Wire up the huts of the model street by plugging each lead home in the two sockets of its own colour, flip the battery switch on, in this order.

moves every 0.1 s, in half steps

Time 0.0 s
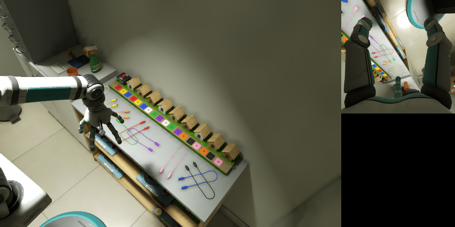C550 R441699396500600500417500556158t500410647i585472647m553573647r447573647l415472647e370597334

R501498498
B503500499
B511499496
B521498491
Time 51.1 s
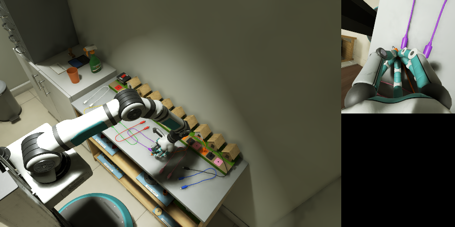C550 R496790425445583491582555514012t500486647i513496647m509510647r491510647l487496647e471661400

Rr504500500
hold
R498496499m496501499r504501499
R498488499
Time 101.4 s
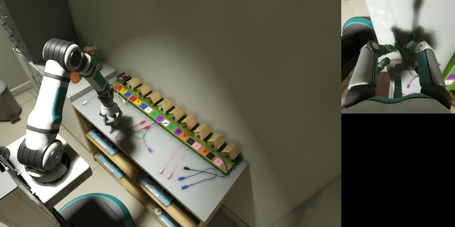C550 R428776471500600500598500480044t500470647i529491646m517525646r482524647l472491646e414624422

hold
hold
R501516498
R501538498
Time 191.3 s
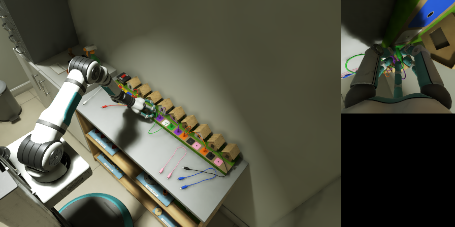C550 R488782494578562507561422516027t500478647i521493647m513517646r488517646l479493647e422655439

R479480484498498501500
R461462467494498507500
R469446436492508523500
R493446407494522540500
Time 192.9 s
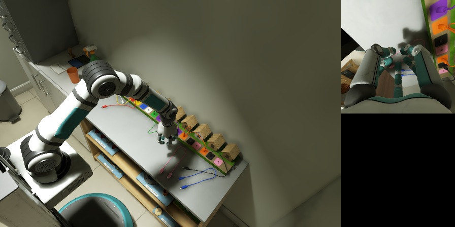C550 R511764429500600500582500443027t500478647i521493647m513517646r487517646l479493647e451626395

R510498484
hold
R498498499
hold
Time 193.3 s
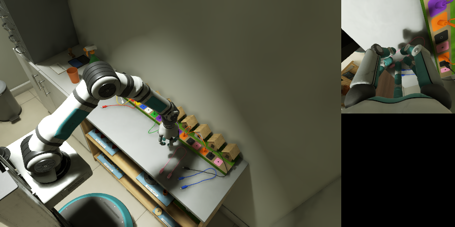C550 R512764428500600500581500442027t500478647i521493647m513517646r487517646l479493647e452626393

hold
hold
R498498501
hold
hold
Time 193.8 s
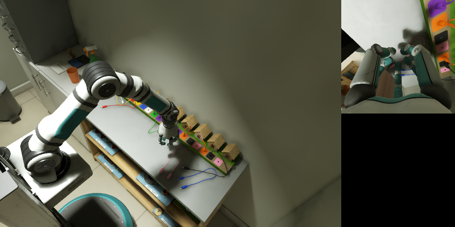C550 R511764428500600500581500442027t500478647i521493647m513517646r487517646l479493647e452626394

R499500498
hold
B500499500
B500490500
R499498498 B500475500
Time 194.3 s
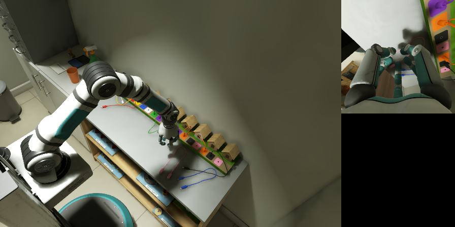C550 R512764428501600500581500442027t500478647i521493647m513517646r487517646l479493647e453626393

B500460500
B500449500
B500443500
B501444500
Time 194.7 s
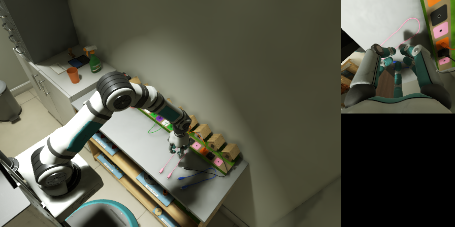C550 R528764414500600500581500442027t500478647i521493647m513517646r487517646l479493647e468626379

B501451500
B500462500
B500477500
hold
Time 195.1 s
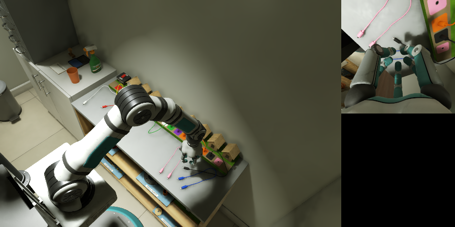C550 R541764402500600501581500442027t500478647i521493647m513517646r487517646l479493647e481626368

hold
hold
hold
hold
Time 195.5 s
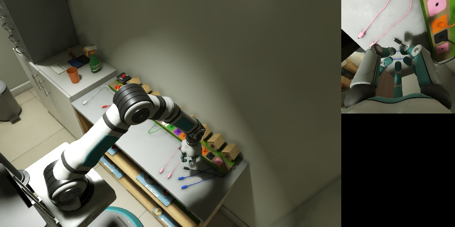C550 R540764403500600500581500442027t500478647i521493647m513517646r487517646l479493647e480626368

hold
hold
hold
R498528499t500499500i501500500m501501500r499501500l499499500
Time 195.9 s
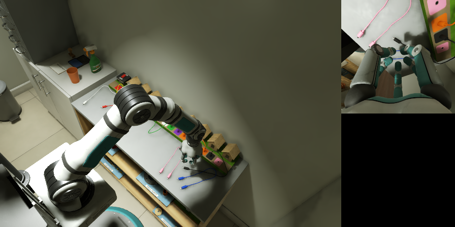C550 R540764403500600500581500442027t500478647i521493647m513517646r487517646l479493647e481626368

R498560499t500495500i504499500m503504500r497504500l496498500
R496580499t500492500i507498500m505507500r495507500l493497500
R496580499t500493500i507498500l493498500
R496574499i505498500
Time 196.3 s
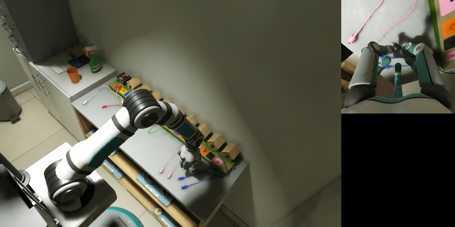C550 R540779403500600500581500442040t500471647i526492647m516522646r484523646l474491646e487635372

R498564499
R499548498500500500500
R499534498
R499520498
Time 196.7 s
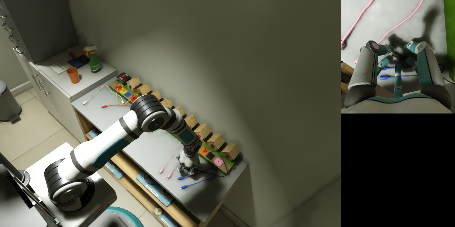C550 R540791403500600500581500442044t500470647i529491647m518524647r482524646l471491647e491643375

R498512499
R500504500
hold
hold
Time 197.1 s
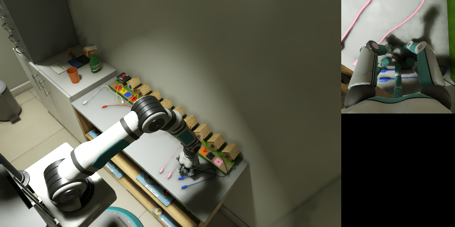C550 R540792403500600500581500442044t500470646i528491646m517524646r482524646l471491646e491644375

Rt500503500i497501500m499498500r502498500l503501500
Rt500507500i494502500m497495500r504495500l506502500
Rt500510500i491503500m495492500r506492500l509503500
Rt500511500i489504500m493491500r506491500l511503500
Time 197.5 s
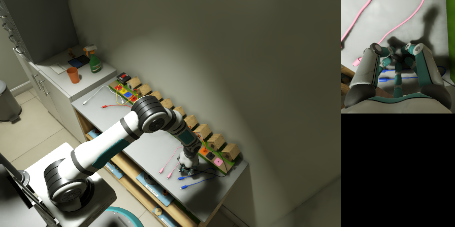C550 R540792403500600500581500442030t500478647i522492646m514519646r486519646l477493647e491644375

Rt500511500i489504500m493491500r507491500l511503500
Rt500510500i489504500m493491500r507491500l511504500
Rt500503497i497501497m497497497r503496497l504501497
Rt500506494i495502494m494492493r506492493l509503493
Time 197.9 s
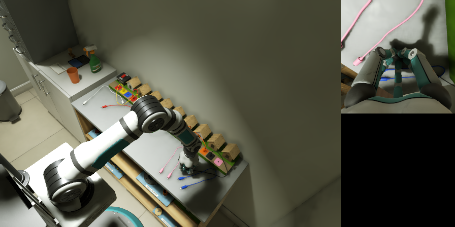C550 R540791403500600500581500442022t500481648i512496645m512516648r489515648l481494648e491644375

Rt500517491i486505491m487482488r513483488l520506488
Rm487483490r512483490
Rt500517494i490503496l519505491
hold
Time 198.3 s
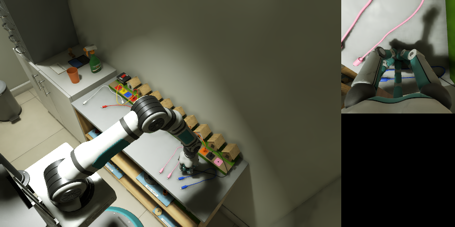C550 R540791403500600500581500442019t500483648i507498643m512514648r490513647l483497647e491644375

hold
hold
R504496491500492500500
R510486484500484500500
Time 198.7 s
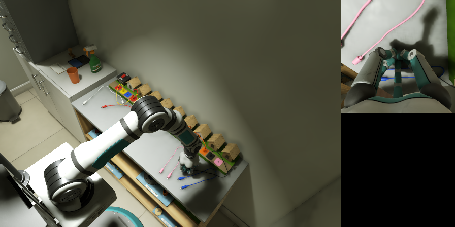C550 R540791403500600500583500445019t500483648i507498643m513514648r490512647l484498647e491644374

R521478476500472500500
R528476470501462498500r511487491l517502491
R534486464501456498500
R535494462500454500500
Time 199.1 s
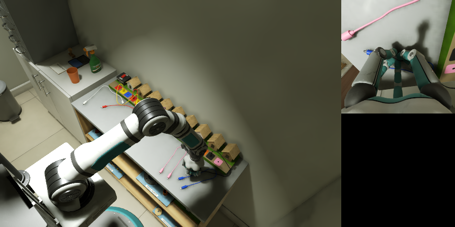C550 R547788396500600500595500470018t500483648i507498643m513514648r490512647l484498647e493642370

R534502464498454499500
R531508469498458499500
R523516475500468500500m485485489l517501491
R517520484500478500500
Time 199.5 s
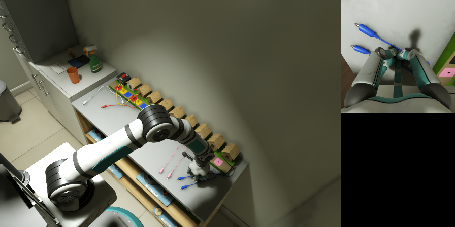C550 R553790390500600500600500497018t500483649i507498643m513514648r490512647l484498647e496645366

R506514491
R502502499501496498500
hold
Ri492503495r512488491l517500491
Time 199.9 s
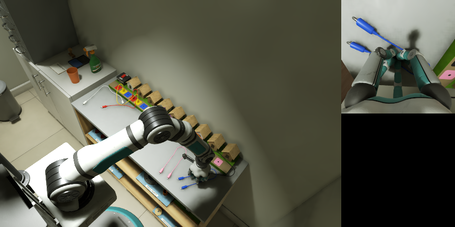C550 R554791390500600500600500501018t500483649i507498643m513514648r490512647l484498647e497647366

Rt500513494i494502497m489488493r509491494l513500494
Rt500504498i498501499m496496498r503497498l505500498
Rt500499500i501500500m500500499r499500500l499500500
R499502498m500500499
Rm500501499r500501499
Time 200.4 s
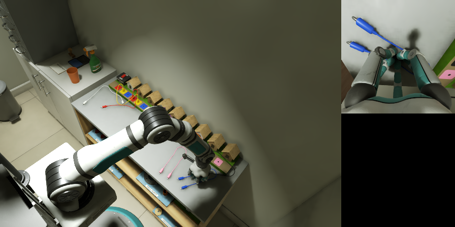C550 R554791390500600500600500501022t500481649i508497643m514515648r489513647l482498647e497647366

Rt500499500i501500500m500501500l500499500
Rt500497500i503499500m501502500r499503500l497499500
Rt500493499i510497501m502505499r497506500l494496499
Rt500490498i517494503m504509498r495509500l490494499
Rt500490498i514495503m502506499r496506500l492495500
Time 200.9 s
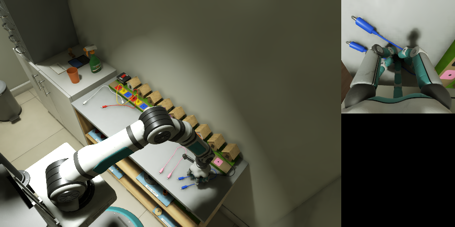C550 R554791390500600500600500501032t500476647i516495644m516519647r486518647l478495646e497647366

Rt500493498m500503500r498503500l497497501
Rt500500499m499500500
Rt500503500i502499501l502500500
Rt500504501m499499500
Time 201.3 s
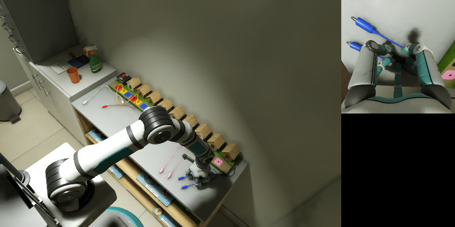C550 R554792389500600500600500501039t500471646i524492646m516522647r484521647l474492647e497647366

Ri502500502
hold
hold
Ri503500501
Ri503499501
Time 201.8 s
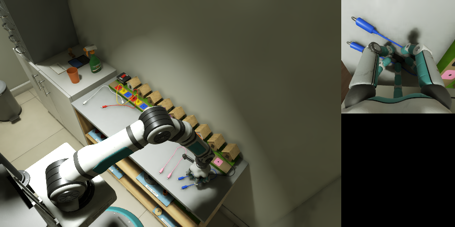C550 R554791390500600500600500501036t500474647i523492646m515521647r484521647l475492647e497647366

hold
Ri504499502
hold
R498496499
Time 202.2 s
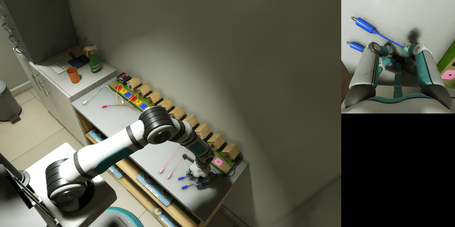C550 R554791389500600500600500501036t500474647i524492647m515521647r484521647l475492647e497647366

R498484501
R495468503i504499501
R495444503500500500500i500500499
R493432502i498501499
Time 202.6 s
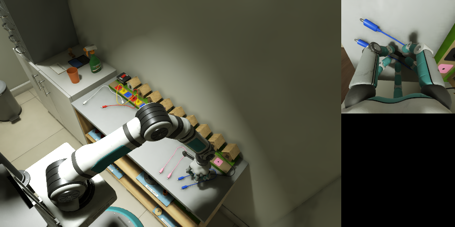C550 R553783390500600500600500501036t500474647i527491648m515521647r484521647l475492647e495642365

R495450503
hold
hold
hold
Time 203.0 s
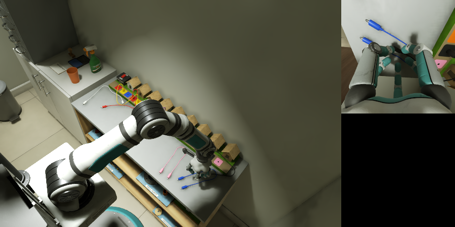C550 R553779391500600500600500501036t500474647i525492647m515521647r484521647l475492647e493638365

R494474500498492508500t500502500i497501500m499498500r502499500l502501500
R488452505494484517500t500501499i498500499m499499499r501499499l501500499
R485454511489472532500t500504498i493502497m496495497r504495497l506502497
R482470512487464548500t500501500i498500500m499499500r501499500l501500500
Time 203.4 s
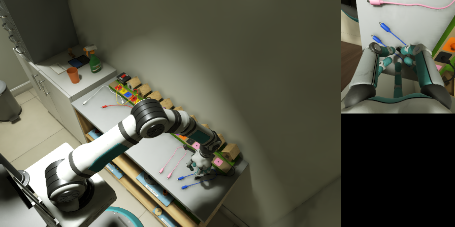C550 R550771392484598493597517515030t500476645i521493646m513518645r487519645l478493645e492638366

R482488512490464555500t500499500i499500500
R483500510493468552500t500502499i497501498m498497499r502497499l503501499
R479516503494476540500t500503499i495502498m497496498l505502498
R478526498495484526500r503496498
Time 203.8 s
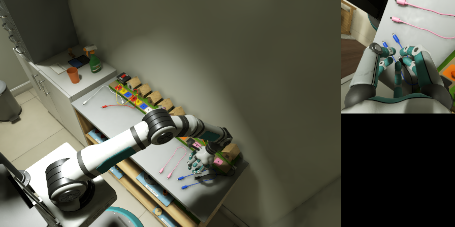C550 R545772393455587482581549532025t500478645i518494644m512516645r488516645l481494645e499654370

R484520498498492514500
Rt500497502i504499502m502502502r498502502l497499502
Ri503499502
Rt500501500i498501500m499498500r501498500l502500500
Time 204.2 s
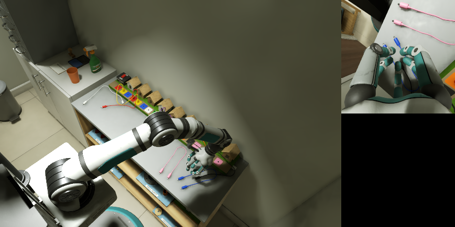C550 R544774393452585480578552534028t500476646i519494646m513517646r487517646l480494646e500659371

R495502497t500501500i502499501m501501501r499501501l499500501
R474522489498500501500t500502499i498500499m498498499r502498499l502501499
R453542482497502505500t500500501i503499501m501502501r499502501l498499501
R451552481496502507500
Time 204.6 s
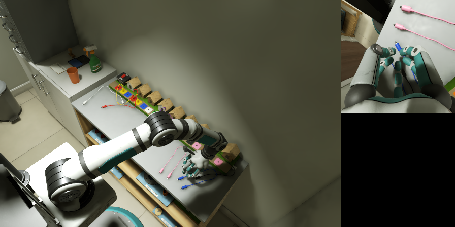C550 R538780391450584479577555532025t500478646i519494646m512516646r488516646l481494646e500659371

R465550485497500505500l498499501
R478544490
R489536495499500502500
R495524497
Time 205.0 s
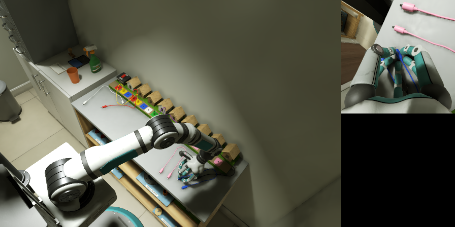C550 R534789389447582478576557531027t500478647i520493646m513517647r487517646l479493646e502665372

R497512497
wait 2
Rt500502500i499500500m499501501r500501501l501501500
Rt500506500i496501500m497498501r502498501l504502500
hold
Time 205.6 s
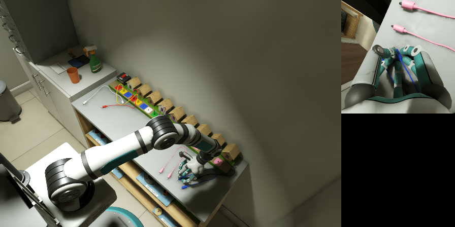C550 R534790389448582478576557531020t500481647i519494647m511514646r489514646l481494647e502666372

Rt500506499i496502500m497497500r503498500l505501500
Ri495502500m497497500r503497500l505501500
Rt500501500i499500500m499500500r501500500l501500500
Rt500503498i496501497m497497497r503497497l504501497
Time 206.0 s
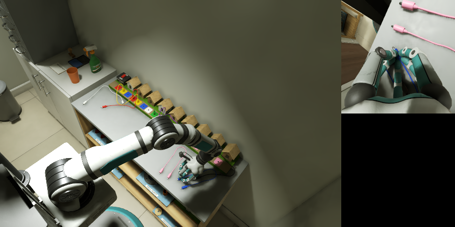C550 R534790389448582478576557531014t500485646i515495646m510512647r490512646l485495646e502666372

Rt500503498i496501497m496497497r503497497l504501497
Rt500504498i495502497m496496497r504496497l505502497
Ri497501499l503501499
hold
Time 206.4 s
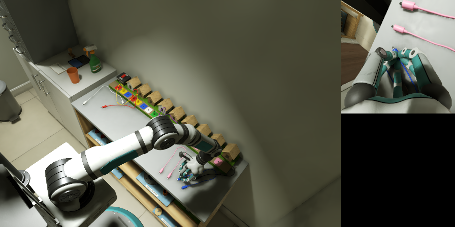C550 R534790389447582478576557531010t500488645i512496644m509510645r491510645l488496644e502666372

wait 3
Rt500501500i499500499m497499499r503499499l501500499
Rt500496501i503499501m500502501r500502501l497499501
Rt500491502i507498502m503506502r498506502l492498502
Rt500490501i508497502m504508501r497507501l491497502
Rm504507501r497507501
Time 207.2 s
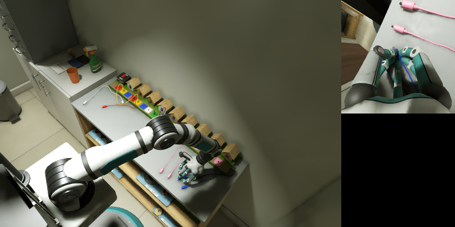C550 R534790389447582478576557531019t500481646i517494646m511513646r489513646l483494646e502666372

Rt500497500m503507501r497507501
Rm503506501
Ri501500500m503506502r497506502
Rm503506502
Rr497506502
Rm503506503r497506503
hold
Rm502507503r497506503
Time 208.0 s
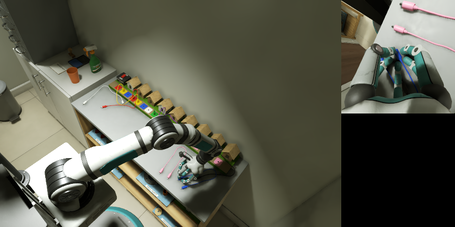C550 R534790389448582478576557531027t500478646i521493647m513517646r487517646l479493647e502666372

R503486497
R512454495501500496500r497506503
R526422486503498495500m501502501r500501501
R541402478504498491500m499497499r502497499
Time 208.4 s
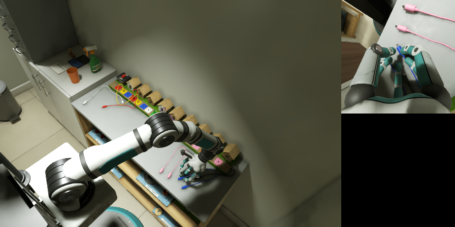C550 R537781388450584479577555532035t500478646i521493647m514523648r485522648l479493647e501659370

R542418474502498492500m499495499r502496498
R532452473501502496500
R518482480
R507494489
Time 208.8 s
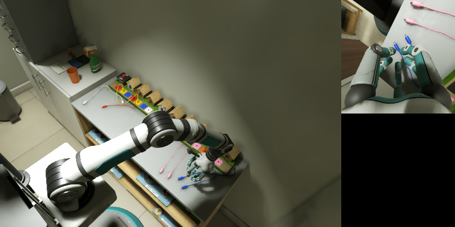C550 R544770383452586480579551533029t500478646i521493647m514518647r487518647l479493647e500652366

hold
hold
R498498499501500498500
hold
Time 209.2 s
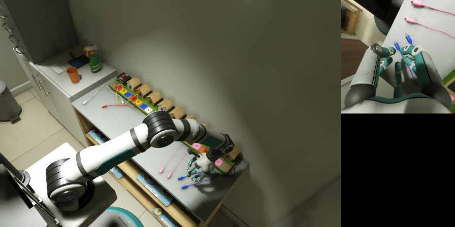C550 R544770383453586480580551533029t500478646i521493647m513518647r487518646l479493647e500652366

hold
R470532513
R443566527501500498500
R442576526501498498500
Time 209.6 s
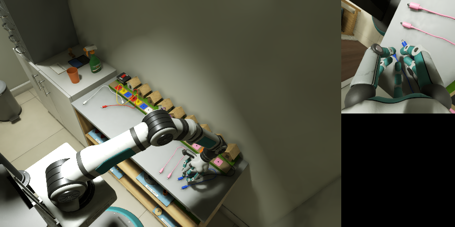C550 R537779386453586480580551533029t500478646i521493647m513518647r487518646l479493647e499653368

R461564521501498496500
R479552511
R488540505
R496524501
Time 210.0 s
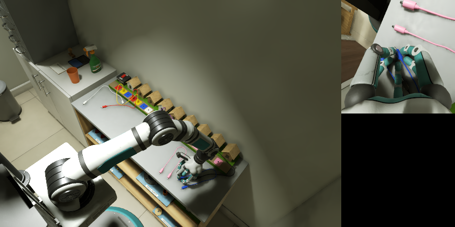C550 R533790389455587480580550534029t500478646i521493647m513518647r487518646l479493647e500658372

R498512499
Rm500501500
hold
R499502498m500503501
Rr501502501
Rt500501500i498501500m499502501r501502501l502501500
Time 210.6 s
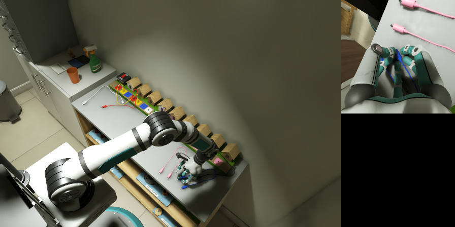C550 R533790389455587480580549534026t500478646i521493647m513515646r487516645l479493647e500659372

Rt500505500i495502500m497499501r503499501l505502500
hold
Rt500505500i495502500m497498501r502498501l505502500
Rt500505500i495501500m497498501r502498501l505502500
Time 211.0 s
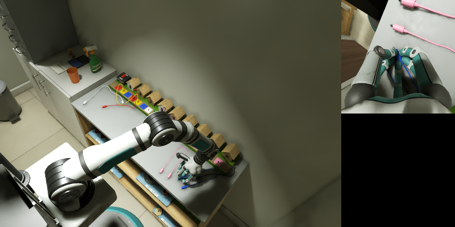C550 R533791389455587480580549534017t500483647i516495647m510513646r490513646l484495647e500660372

Rm498498501r502498501l504501500
Rt500501499i497501498m499499499r501499499l503501498
Rt500504498i493503496m496495497r504495497l507502496
Rt500504498m495495497r505495497
